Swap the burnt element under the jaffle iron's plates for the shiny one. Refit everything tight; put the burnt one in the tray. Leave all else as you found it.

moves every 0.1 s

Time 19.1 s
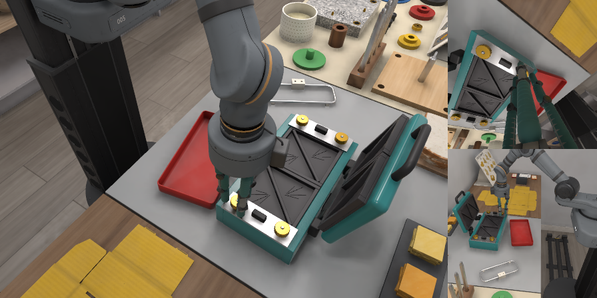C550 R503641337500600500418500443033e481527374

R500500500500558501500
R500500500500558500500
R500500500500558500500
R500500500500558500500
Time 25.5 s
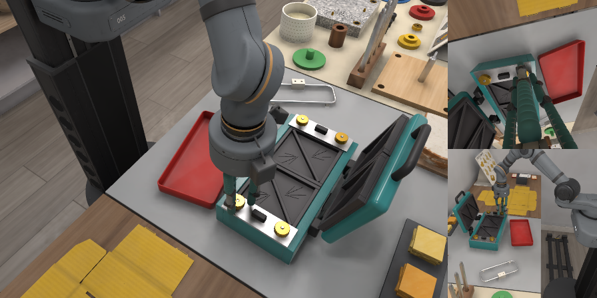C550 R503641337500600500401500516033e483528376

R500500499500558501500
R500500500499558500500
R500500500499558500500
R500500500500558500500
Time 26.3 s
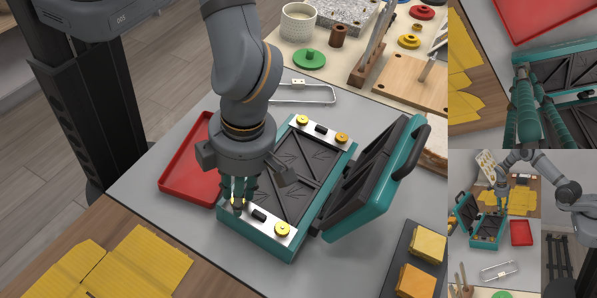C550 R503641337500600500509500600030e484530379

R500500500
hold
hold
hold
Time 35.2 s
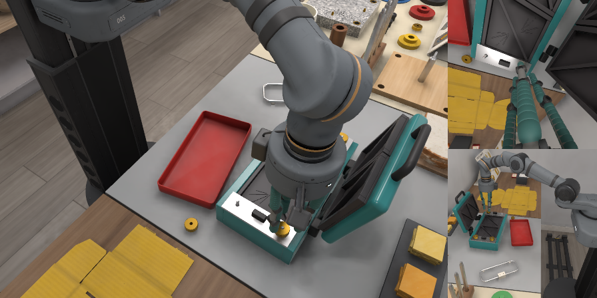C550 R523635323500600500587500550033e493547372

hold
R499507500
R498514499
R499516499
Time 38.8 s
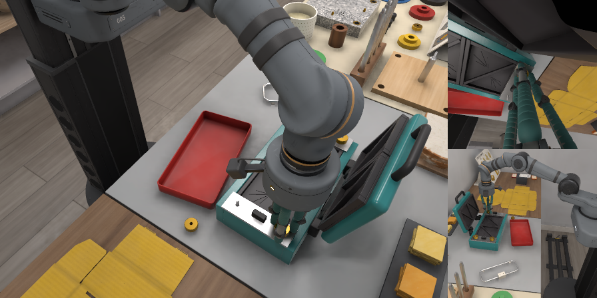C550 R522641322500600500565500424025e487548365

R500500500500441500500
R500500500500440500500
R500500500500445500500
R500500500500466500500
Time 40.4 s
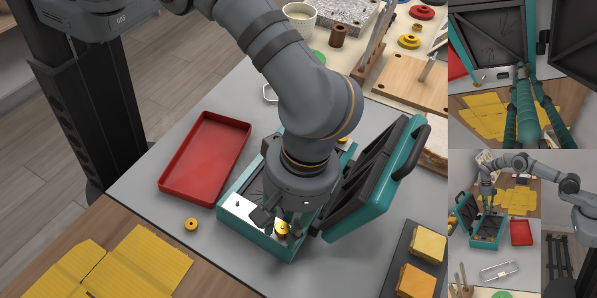C550 R522642322500600500600500501033e486549365

R500500501500504500500
R500500501500524500500
R501500500500545500500
R501500500500555500500
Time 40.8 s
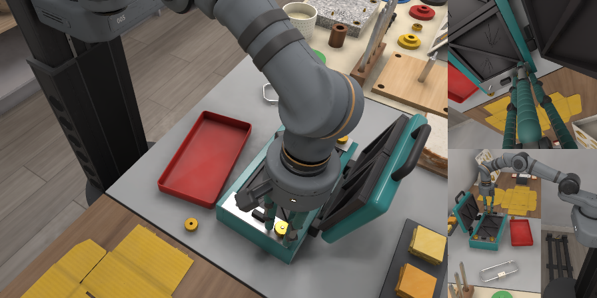C550 R523642322500600500591500458033e487549365

R500500500500557500500
R499500500500557500500e499500500
R499500500500557500500
R500500500501557500500
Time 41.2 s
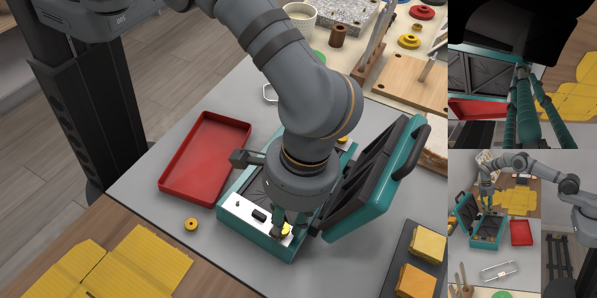C550 R522642322500600500527500404033e487548365

R501500500501557500500
R500500500500556500500
R500500500499556500500
R500500500500557500500
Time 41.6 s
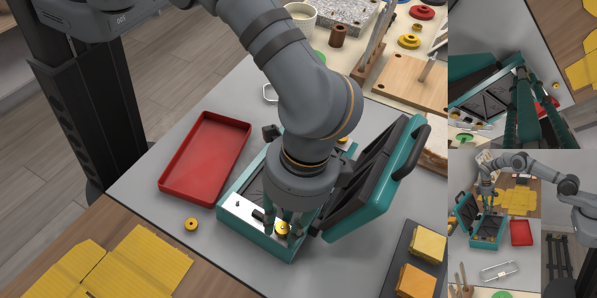C550 R522642322500600500446500416033e488548365

R500500500500557500500
R500500500500557500500
R500500500500556500500
R500500500500557500500
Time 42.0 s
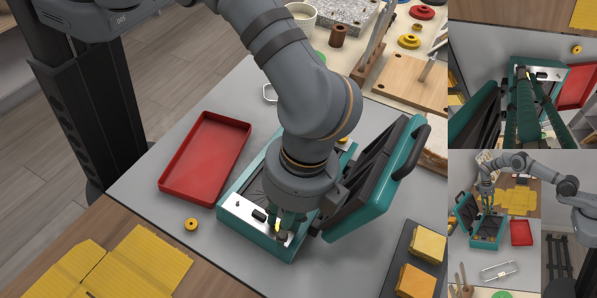C550 R522642322500600500401500486033e489547366

R501500500500557500500
R501500500500557500500
R500500500500556500500
R500500500500556500500
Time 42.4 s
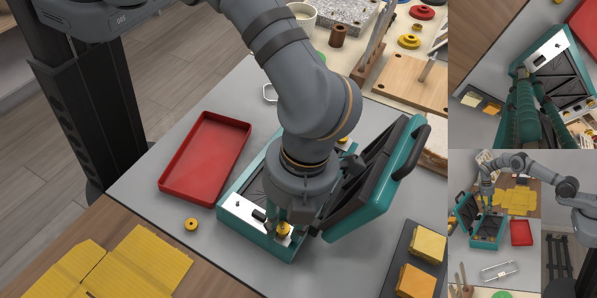C550 R522642322500600500424500565033e490547367

R500500500500557501500
R500500500500557501500
R500500500500553500486
R499500500500533500500
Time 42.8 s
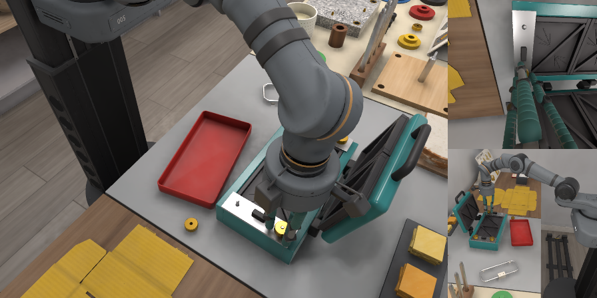C550 R522642322500600500493500600030e492549369

hold
hold
hold
hold
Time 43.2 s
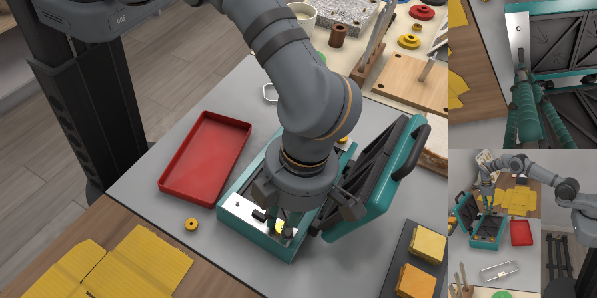C550 R522642323500600500497500600026e492549369

hold
R501500499500500500490
R501500499500496500500
R501499499499476500500
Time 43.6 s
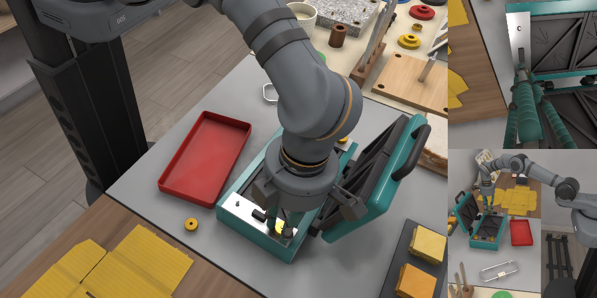C550 R522642323500600500492500600025e492549369

R501499499499454500500
R501499499500444499500
R501499499500442499500
R501499499500443499500
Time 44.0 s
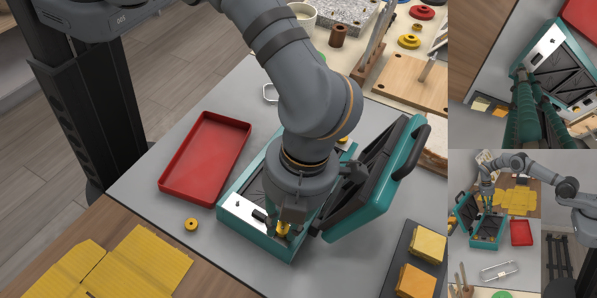C550 R522642323499600500421499562025e491548368

R501499499500443499500
R501499499500443499500
R501499499500444499500
R501499500500443499500
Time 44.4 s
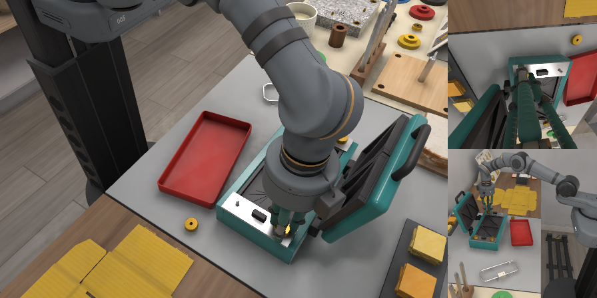C550 R522642322499600500402499481025e490547367

R501499500500443499500
R501499500500443499500
R501499500500443499500
R500499500500443500500
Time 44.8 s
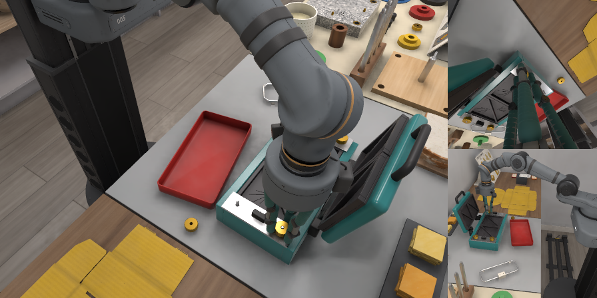C550 R522642322500600500450500414025e488547366

R500499500500444500500
R500499500500444500500
R500499500500443500500
R500499500500443500500
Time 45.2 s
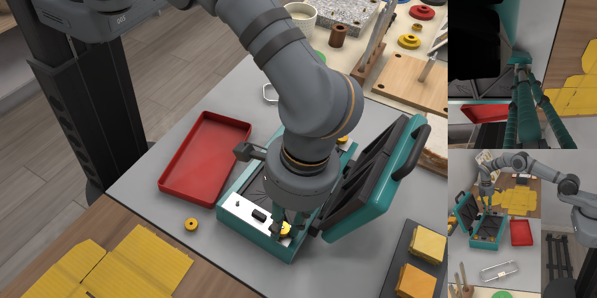C550 R522642323500600500532500405025e487548365

R500499500500443500500
R500499499500443500500
R500499499500443500500
R500499499500443500500
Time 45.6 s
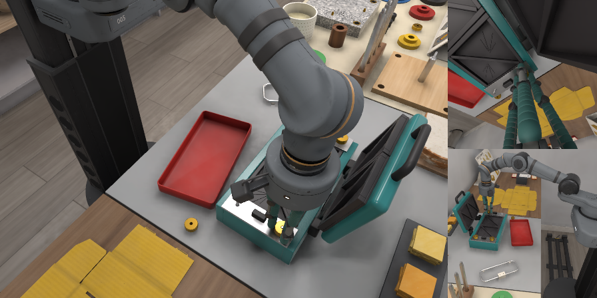C550 R522642323500600500592500462025e487548365

R500500499500447500500
R500500499500467500500
R500500499500488500500
hold
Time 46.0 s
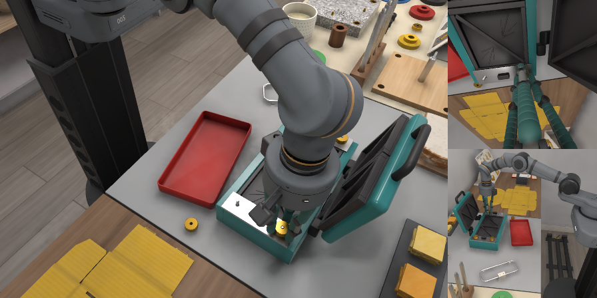C550 R522642323500600500600500502025e486549365

hold
R500500499500501500510
R500500499500501500508
hold
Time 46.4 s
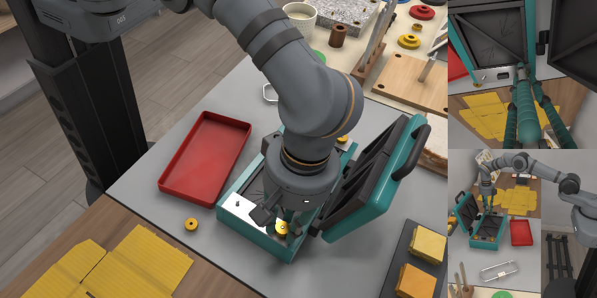C550 R522641322500600500600500501033e486549365

hold
R500500500500504500500
R500500500500524500500
R500500500501545500500
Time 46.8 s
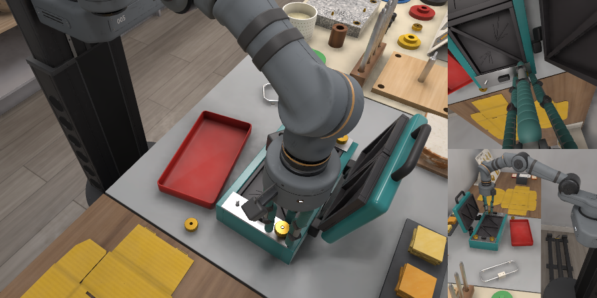C550 R523641322500600500597500477033e486549365

R500500500501555500500e499502499
R500500500500557500500
R499500500500557500500
R500500500500556500500
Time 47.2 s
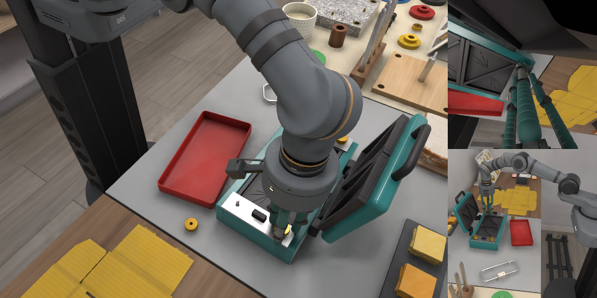C550 R522641322500600500547500412033e486548365

R501500501500556500500
R500500501500557500500
R499500500500557500500
R500500500500557500500
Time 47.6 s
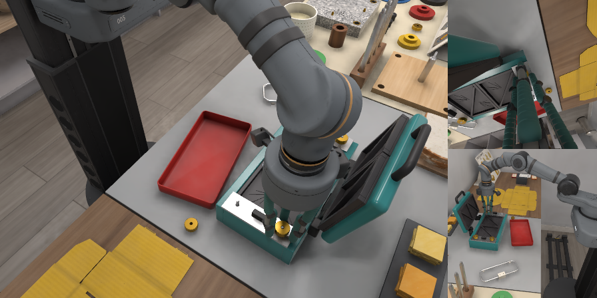C550 R522642322500600500465500406033e487547365

R501500500500557500500
R501500500500557500500
R500500500501556500500
R499500500501557500500
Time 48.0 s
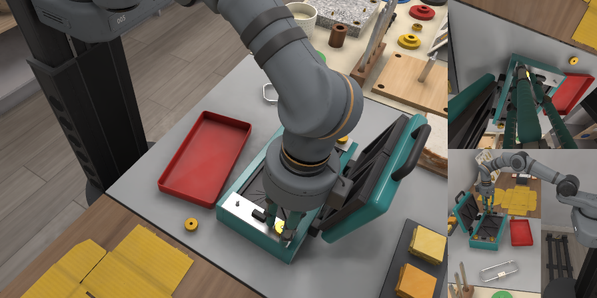C550 R522642323500600500406500465033e489547366

R500500499500557500500
R501500500500556501500
R500500500500557501500
R500500500500557500500
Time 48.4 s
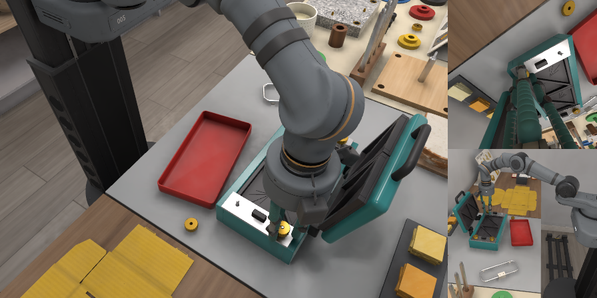C550 R522642322500600500412500548033e490548367

R500500500499556500500
R500499500500556500500
R500500500500556500500
R500500499500553501486e500501501
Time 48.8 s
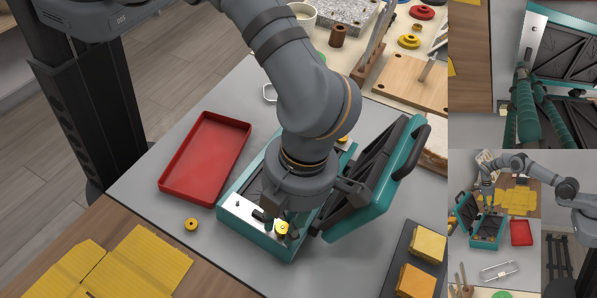C550 R522642323500600500478500597033e491548369

R500500500500533501500
R499500500500512500500
hold
hold
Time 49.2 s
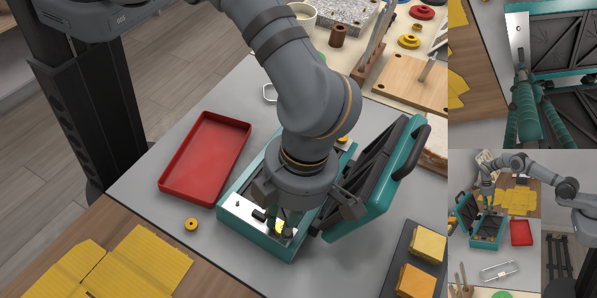C550 R522642323500600500498500600026e491548368

hold
hold
R501500499500500500490
R501500499500496500500
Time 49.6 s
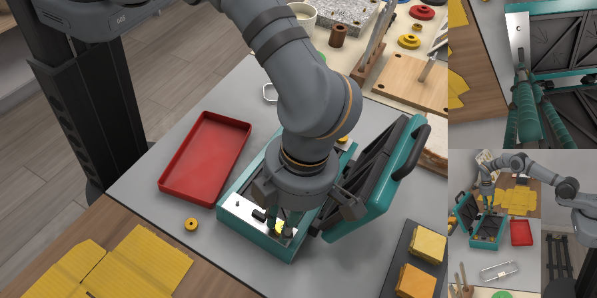C550 R522642323500600500497500600025e491548368

R501500499500476500500
R501500499500455500500
R501500499500445499500
R501500500500442499500
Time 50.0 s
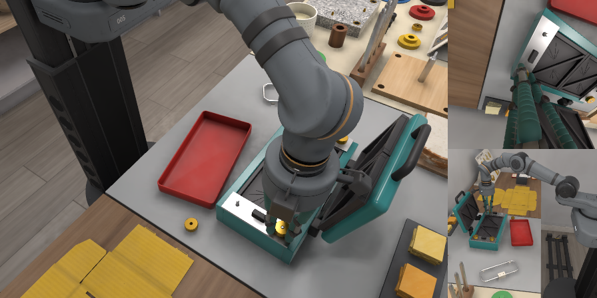C550 R522642323500600500437499577025e490548367

R501500500500442499500
R501500500500443499500
R501500500500444499500
R501500500500443499500
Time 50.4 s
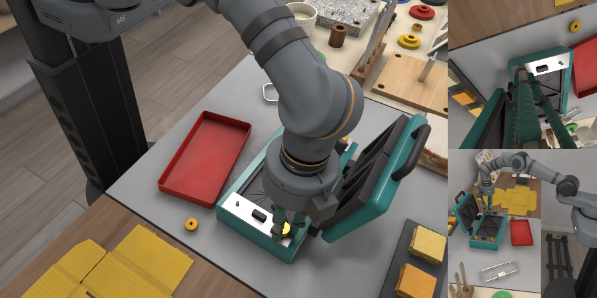C550 R522641322500600500400500503025e489547366

R501500500500443499500
R501500500500443499500
R500500500500443500500
R500500500500444500500
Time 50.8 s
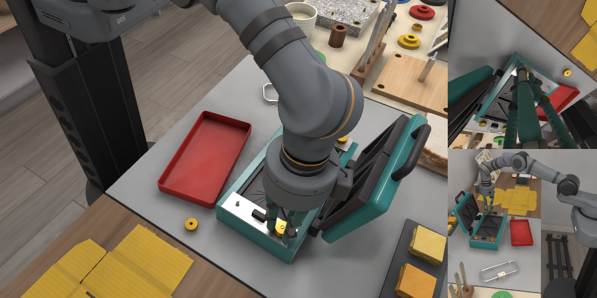C550 R522641322500600500433500426025e488547366

R500500500500444500500
R500500500500443500500
R500500500500443500500
R500500500500443500500
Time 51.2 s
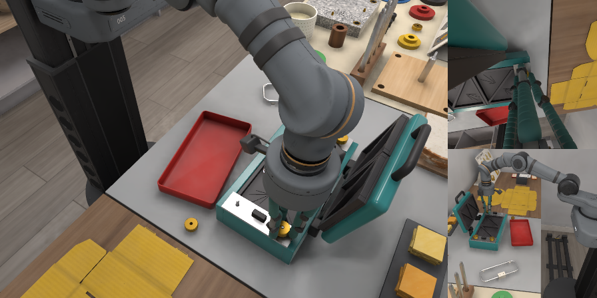C550 R522641323500600500511500401025e487548365

R500500500500443499500
R500500500500443499500
R500500500500443500500
R500500500500443500500
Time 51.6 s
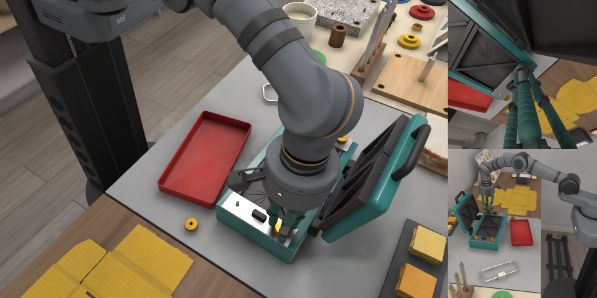C550 R522641323500600500582500443025e486548365

R500500500500444500500
R500500499500447500500
R500500499500467500500
R500500499500488500500
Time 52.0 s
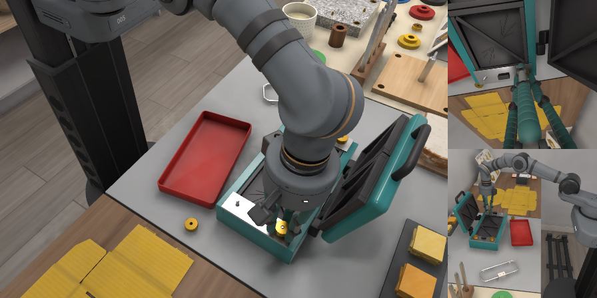C550 R522641323500600500600500501025e486549365

hold
hold
R500500499500501500510
R500500499500501500508
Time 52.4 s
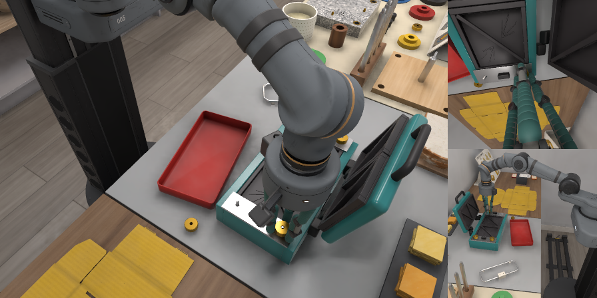C550 R522641322500600500600500501029e486549365

hold
hold
R500500501500504500500
R500500501500523500500
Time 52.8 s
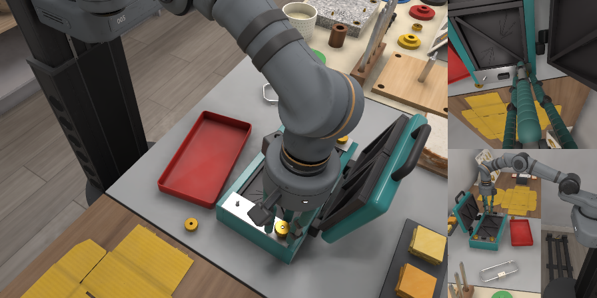C550 R522641323500600500600500494033e486549365

R500500500500545500500
R500500500500555500500
R500500500500557500500
R500500500500557500500
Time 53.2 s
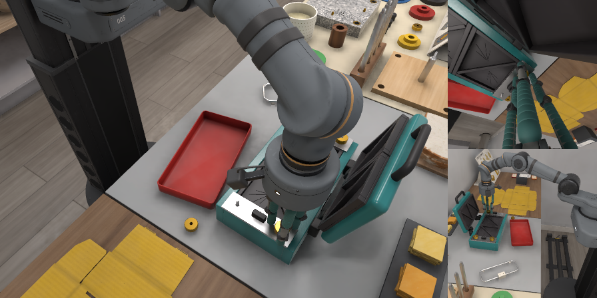C550 R522641323500600500565500424033e487548365

R500500500500557500500e501499500
R500500500500557500500
R500500500500557500500
R500500500500557500500
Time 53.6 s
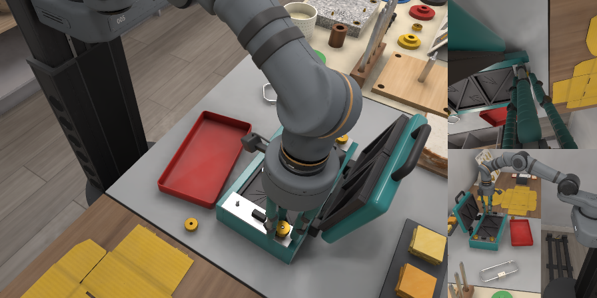C550 R522641323500600500485500401033e487547365

R501500500500556500500
R500500500500557500500
R500500500500557500500
R500500500500557500500
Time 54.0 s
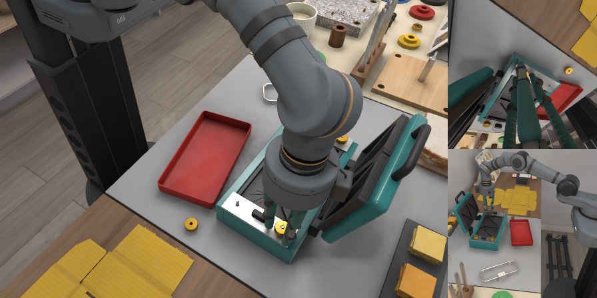C550 R522641323500600500416500446033e488546366

R500500500500557500500
R500500500500557500500
R500500500500556500500
R500500500500556500500
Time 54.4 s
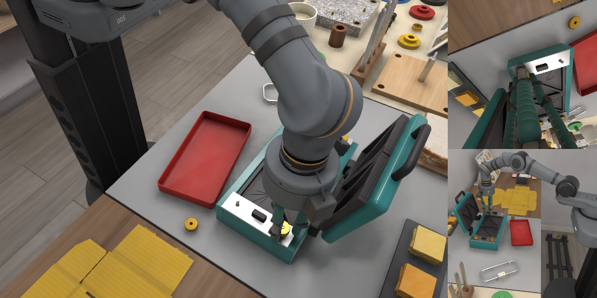C550 R522641323500600500404500528033e490546367

R500500499500557500500
R500500499500557500500
R500500500500556500500
R500500501500556500500e502500501
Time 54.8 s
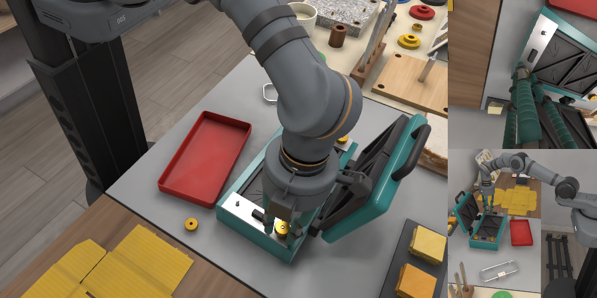C550 R522641323500600500458500591033e491547368

R501500500500553500486
R500500499500533500500
R500500500500512500500
hold
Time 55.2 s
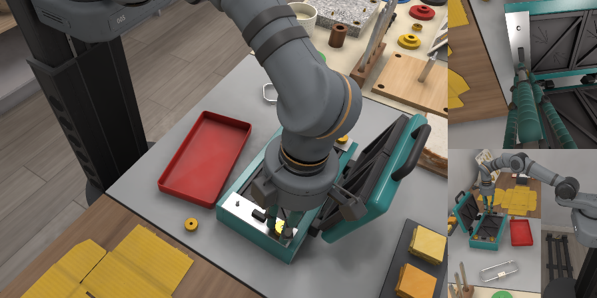C550 R522641323500600500498500600026e491548369

hold
hold
R501499500500500500490
hold
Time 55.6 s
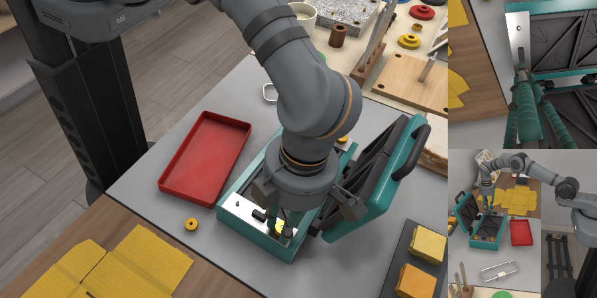C550 R522641323500600500498500600025e491548369

R501499500500496500500
R501499500500476500500
R501499500500455500500
R501499500500445500500
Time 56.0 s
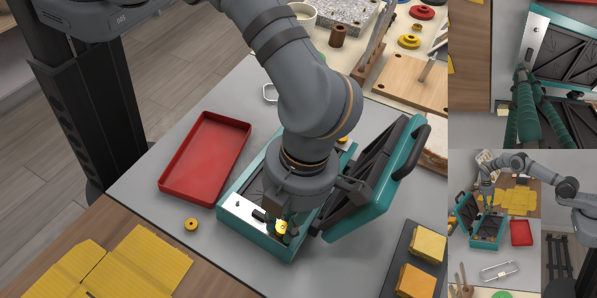C550 R522641323500600500454500589025e491547368

R501499500500443500500
R501499500500443500500
R500499500500443499500
R500499500500443499500
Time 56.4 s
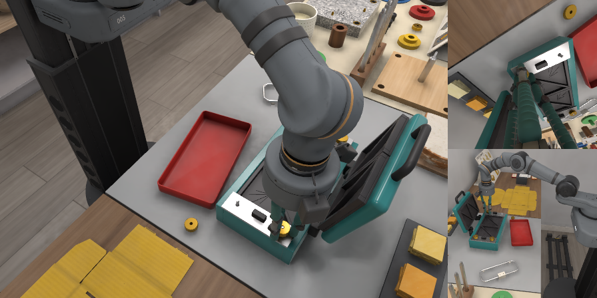C550 R522641323500600500403500523025e490547367

R500499500500443500500
R500499500500444500500
R500499500500444499500
R500499500500443499500
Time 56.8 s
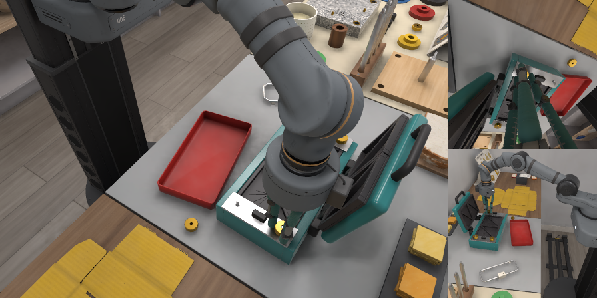C550 R522641323500600500418500442025e488547366

R500499500500443500500
R500499500500443500500
R500499500500443499500
R500499500500444499500
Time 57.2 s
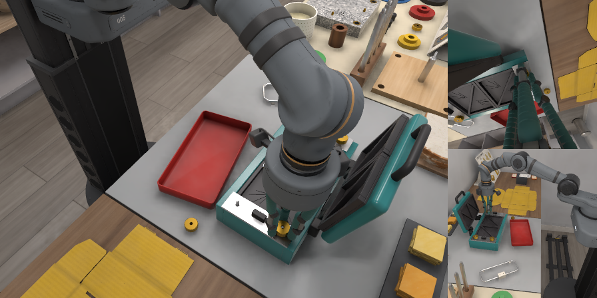C550 R522641323500600500490500401025e487547365

R500499500500443500500
R500499499500443500500
R500499499500443499500
R500499499499443499500
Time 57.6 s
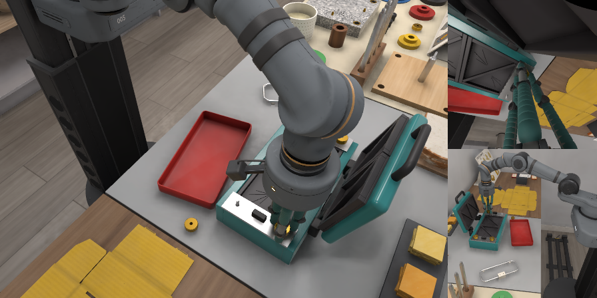C550 R522641323500600500568500427025e487548365

R500498499500444499500
R500497500500443500500
R500498500499447500500
R500499500500467500500
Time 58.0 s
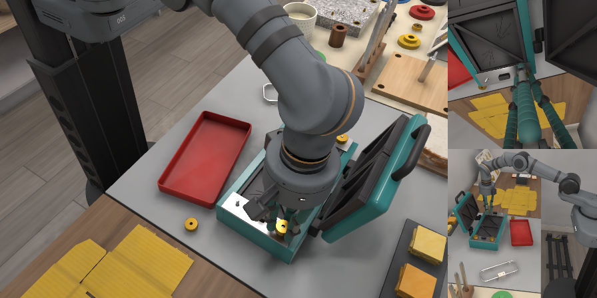C550 R522640323500600500600500497025e486548365

R500499500500488500500
hold
hold
R500491500500503500500
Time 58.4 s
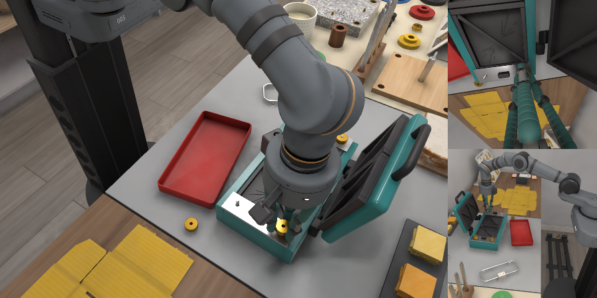C550 R522640323500600500600500501025e486548365

R497482498500508500500
R484482490500520500500
R468488481500532500500
R458494475501538500500
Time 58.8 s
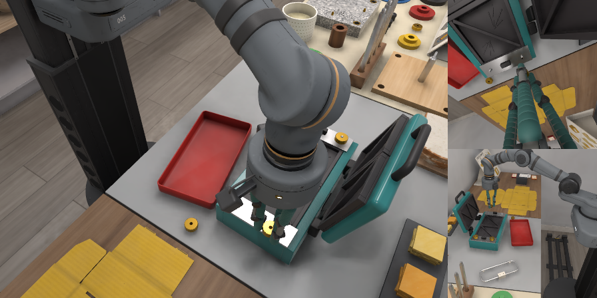C550 R513633317500600499594500466025e481543363

R455498473501538500500
R455501473500538500500
R457503474500538500500
R467514480500539500500
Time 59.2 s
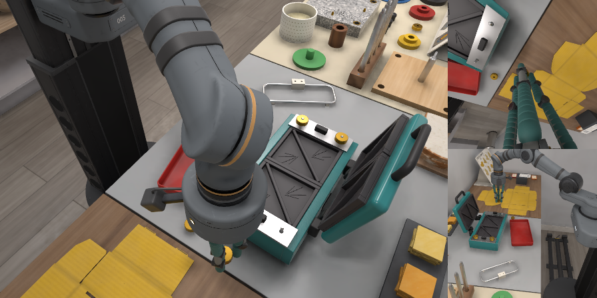C550 R494634306500600500560500420025e469542356

R479528487500538501500e489517489
R492539494500535501500
R499542498499532500500
R501537500499528500500
